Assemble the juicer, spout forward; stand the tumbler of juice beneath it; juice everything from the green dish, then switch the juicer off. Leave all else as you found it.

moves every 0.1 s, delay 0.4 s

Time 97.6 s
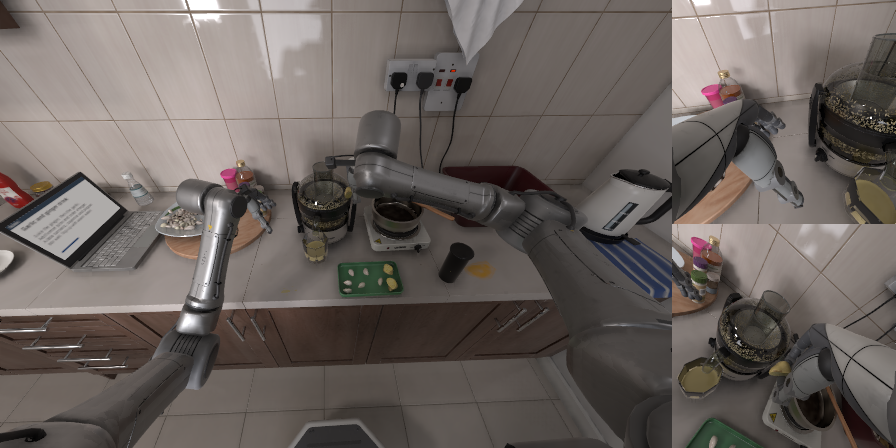C544 R511592376501600500488500599000t518540622i519564623m507548571r489545563e595573326 L448619382549586511520501402101t509507634i525390636m506390636r489390632e423633285 E497543

R472506531501489501500t499505499
R482518520502492501500t499505499m500500499
R492519509t500503499i501497499
R499511502t500500499i500500499m500500501
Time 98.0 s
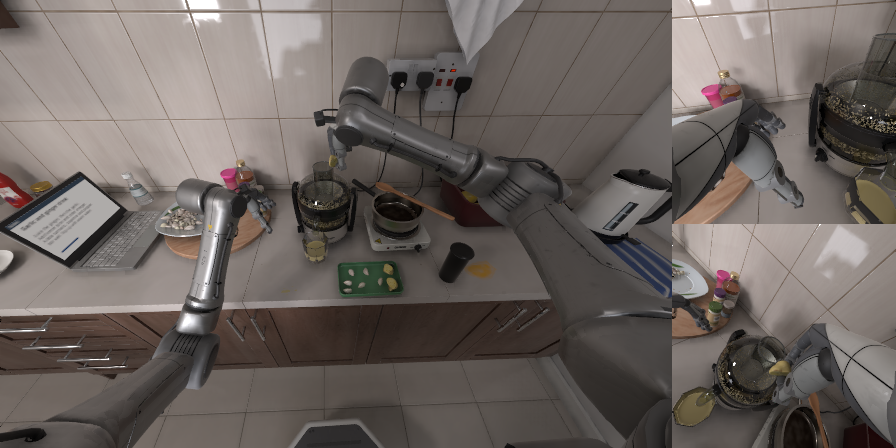C544 R500578390500600499469501595000t518541622i519563623m507548569r489546561e583562332 L448619382549586511520501402101t509507634i525390636m506390636r489390632e423633285 E497543

Rt500499500i500501500m500500501
R501500499500500500500
Rt500499500i500501500
Rt500498500i500502500m500500501r500500502
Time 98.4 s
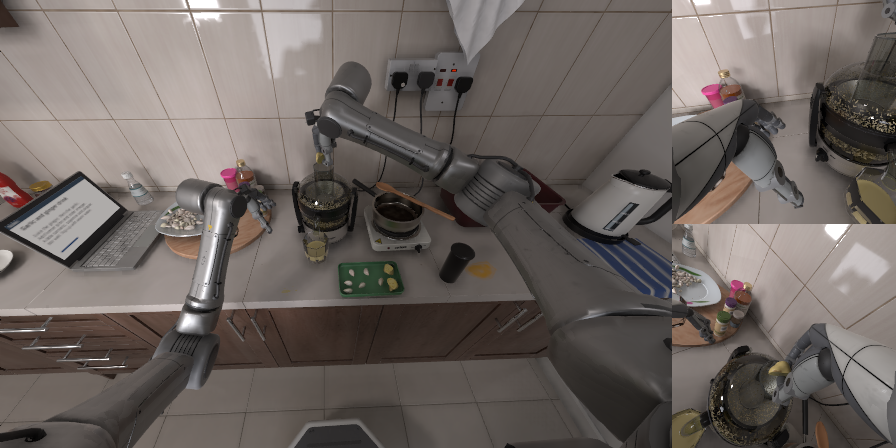C544 R491583399500600500457500590000t518540622i519563624m507548568r489546560e574564333 L448619382549586511520501402101t509507634i525390636m506390636r489390632e423633284 E497543

Rt499493500i499506500m500499505r500498505
Rt498490500i498508500m500498508r500497507
Rt498489500i498510500m500499508r500498507
Rt499491500i499508500m500500506r500499505
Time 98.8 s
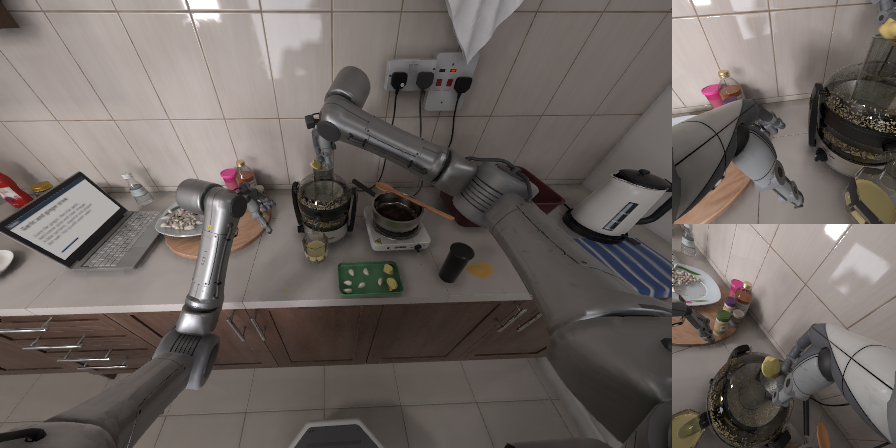C544 R491583400500600500457500590001t518539622i519565624m507548569r489546560e574564334 L448619382549586511520501402101t509507634i525390636m506390636r489390632e423633285 E497543

Rr500500503
Ri500501500r500500502
Rm500500501
hold
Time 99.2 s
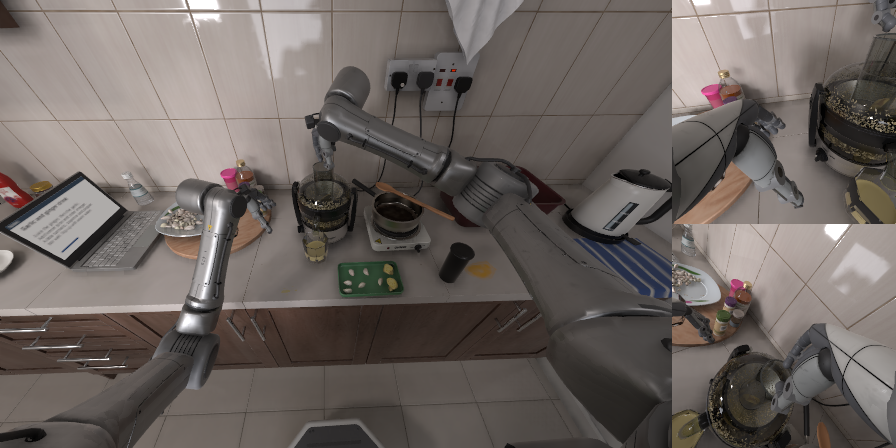C544 R491584400500600500457500590014t516529622i517574624m507547576r489543568e574564333 L448619382549586511520501402101t509507634i525390636m506390636r489390632e423633284 E497543

hold
hold
hold
hold
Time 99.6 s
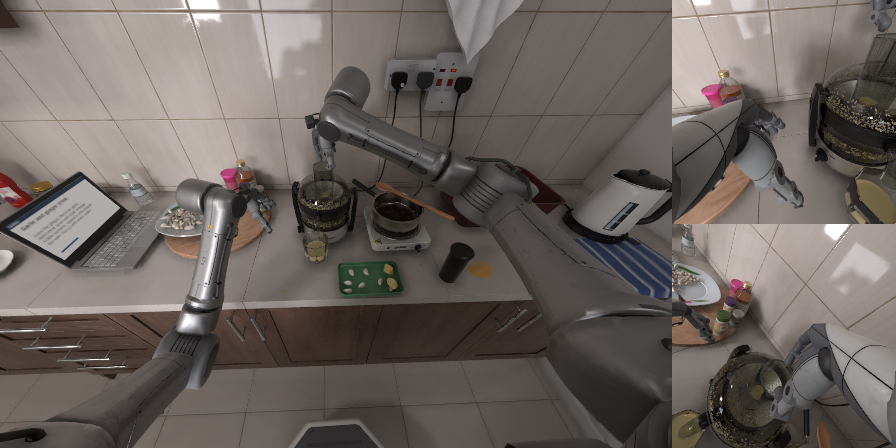C544 R491584400500600500457500590022t515524622i517578624m507547580r489543571e574564333 L448619382549586511520501402101t509507634i525390636m506390636r489390632e423633284 E497543

hold
R501499498
hold
hold
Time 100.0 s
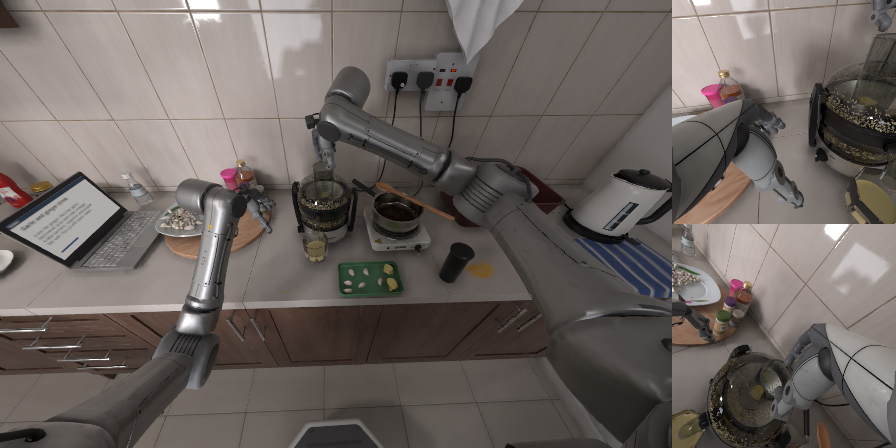C544 R491584400500600500457500590022t515524622i517578624m507547580r489543571e574564334 L448619382549586511520501402101t509507634i525390636m506390636r489390632e423633285 E497543

hold
R506488495500498500500
R513478490500495500500
R525478480500492500500
R536487471500489500500
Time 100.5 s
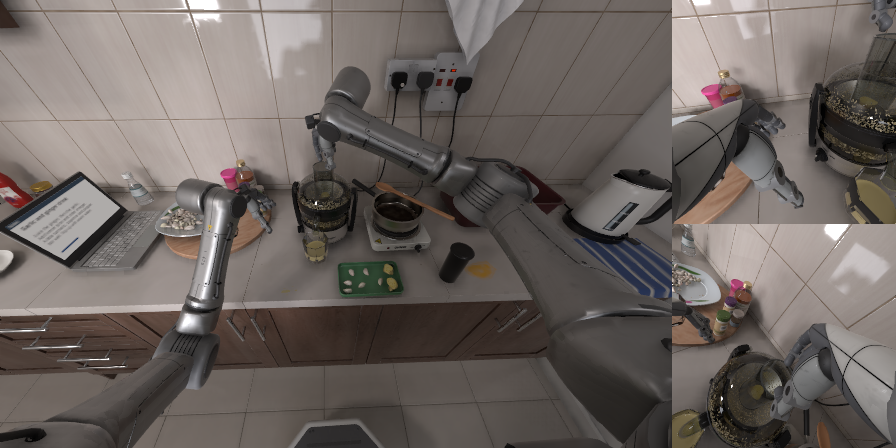C544 R491584400500600500457500590022t515524622i517578624m507547580r489543571e574564333 L448619382549586511520501402101t509507634i525390636m506390636r489390632e423633285 E497543

R540503467500487500500
R539518467500487500500
R535529470499487500500
R531536472499487500500
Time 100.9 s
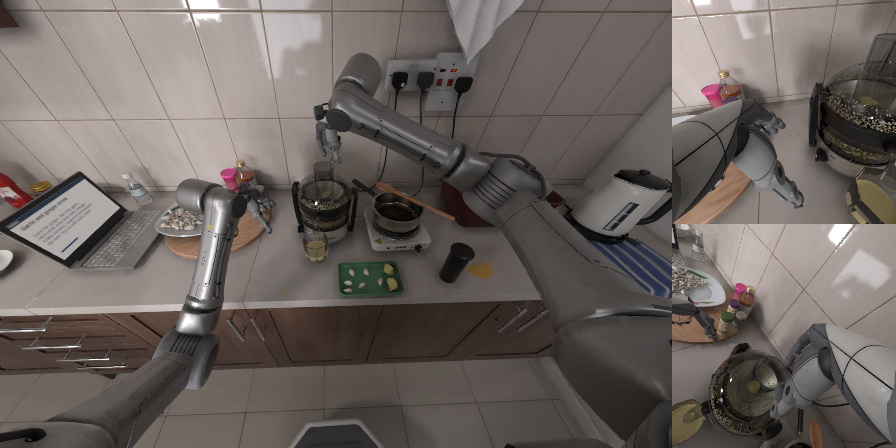C544 R496577396500600500452500587022t515524622i517578624m507547580r489543571e580562332 L448619382549586511520501402101t509507634i525390636m506390636r489390632e424633284 E497543

R528540474499486500500
R527542476499486500500
R526544477499487500500
R525545478499487499500
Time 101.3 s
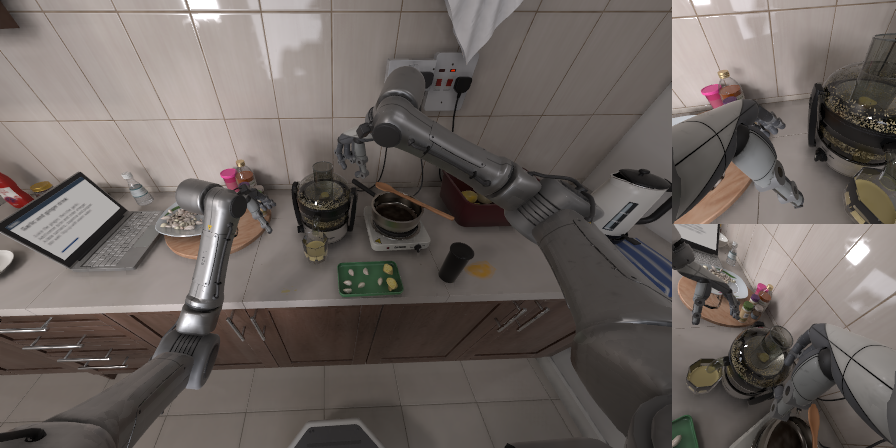C544 R512583383500600502436498577022t515524622i517578624m507547580r489543571e599569325 L448619382549586511520501402101t509507634i525390636m506390636r489390632e423633285 E497543

R523545479499487499500
R522545480499487500500
R522546480499487500500
R521546481500487500500
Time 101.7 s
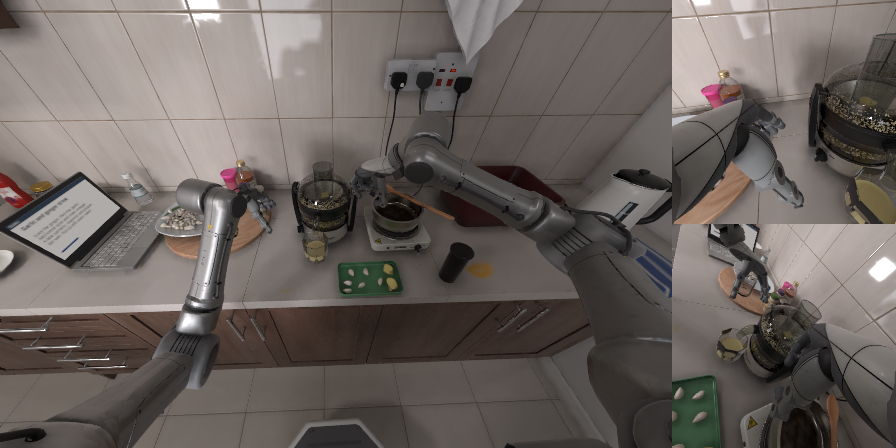C544 R523601373499600501422499563022t515524622i517578624m507547580r489543571e614580313 L448619382549586511520501402101t509507634i525390636m506390636r489390632e423633285 E497543

R520546482500487500500
R519544483500488500500
R515537486500491500500
R510527490500494499500
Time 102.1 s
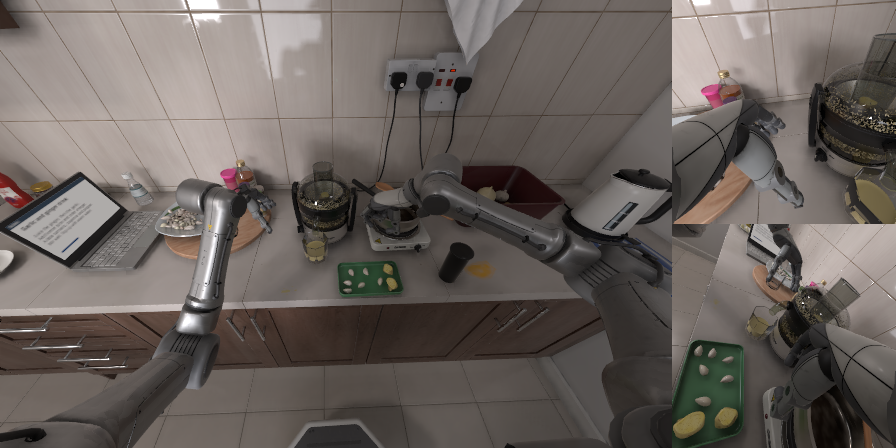C544 R533620365500600500412500547022t515524622i517578624m507547580r489543571e624587301 L448619382549586511520501402101t509507634i525390636m506390636r489390632e423633285 E497543

R504514495500497499500
R501504498
hold
R499499499
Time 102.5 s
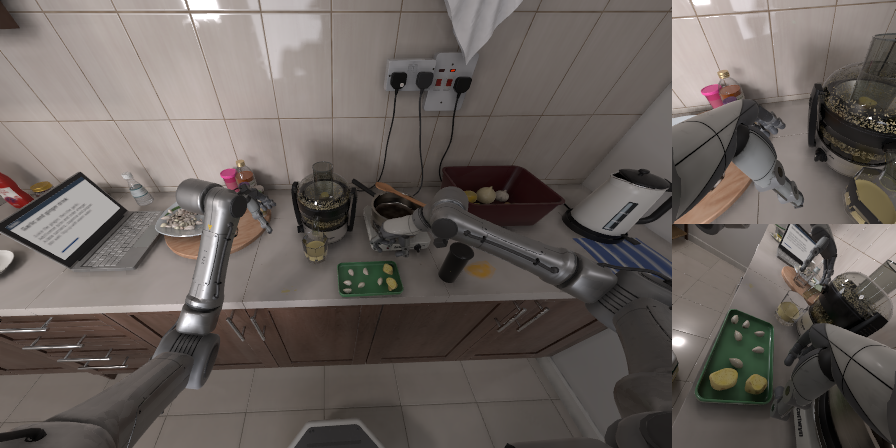C544 R541639358499600501405499531022t515524622i517578624m507547580r489543571e629593292 L448619382549586511520501402101t509507634i525390636m506390636r489390632e423633285 E497543

hold
hold
hold
R498499499
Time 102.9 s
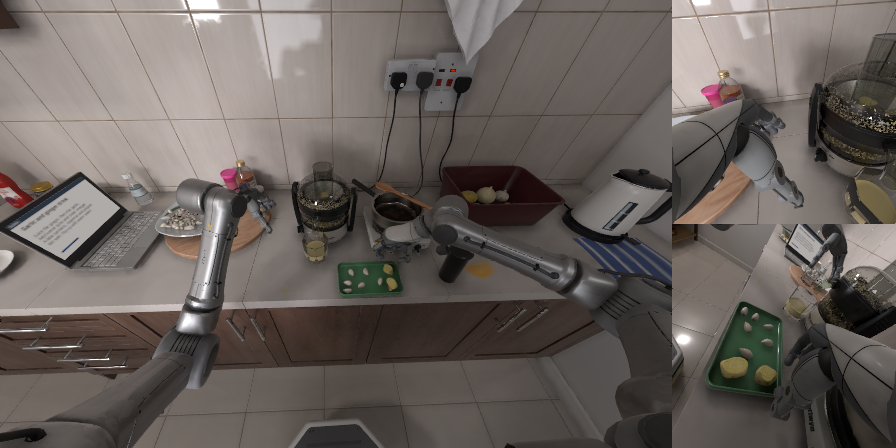C544 R543643357500600501404500529022t515524622i517578624m507547580r489543571e630594291 L448619383549586511520501402101t509507634i525390636m506390636r489390632e423633285 E497543

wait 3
R505499494499500497500
R510499489498500494500
R513499486497500491500
R512501485497500491500
